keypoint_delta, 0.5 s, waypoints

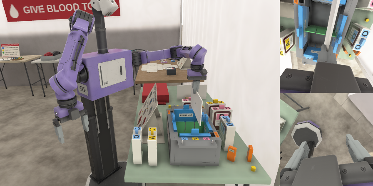R -279 401 636, 0 100 0, -69 0 -72, 94. L 290 383 983, 0 100 0, 100 0 -7, 3. Base. Camera 724, -2 36 93, 100 5 0

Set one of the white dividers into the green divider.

R500500500 L499636501497500499506500498 B500500500
